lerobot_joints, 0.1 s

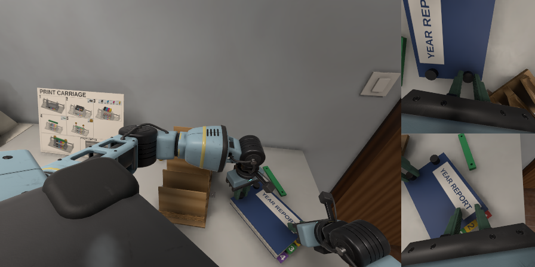R joints 58 20 -62 93 -140 65 12, 516 -4 47, 37 41 -83, 74 -67 -1, 30. L joints 77 33 -78 87 -112 85 -65, 501 186 48, -1 -1 -100, -89 46 0, 24. Torso joints 485. Base. Head 40 38. Camera 121 55 620, 60 50 -62, 64 -77 0
{"right_j1.pos": 57.9, "right_j2.pos": 19.8, "right_j3.pos": -61.7, "right_j4.pos": 92.6, "right_j5.pos": -140.0, "right_j6.pos": 64.8, "right_j7.pos": 11.8, "right_grip.pos": 28, "left_j1.pos": 77.5, "left_j2.pos": 33.4, "left_j3.pos": -78.2, "left_j4.pos": 86.6, "left_j5.pos": -112.0, "left_j6.pos": 84.7, "left_j7.pos": -65.4, "left_grip.pos": 22, "t1.pos": 485.1, "forward.pos": 0.0, "left.pos": 0.0, "turn_left.pos": 0.0, "pan.pos": 39.7, "tilt.pos": 38.4}

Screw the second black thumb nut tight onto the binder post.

{"right_j1.pos": 57.8, "right_j2.pos": 19.6, "right_j3.pos": -61.7, "right_j4.pos": 92.2, "right_j5.pos": -139.7, "right_j6.pos": 64.7, "right_j7.pos": 11.6, "right_grip.pos": 28, "left_j1.pos": 79.5, "left_j2.pos": 33.5, "left_j3.pos": -81.0, "left_j4.pos": 86.4, "left_j5.pos": -110.4, "left_j6.pos": 82.9, "left_j7.pos": -91.2, "left_grip.pos": 0, "t1.pos": 484.9, "forward.pos": 0.0, "left.pos": -0.1, "turn_left.pos": 0.0, "pan.pos": 39.7, "tilt.pos": 38.4}
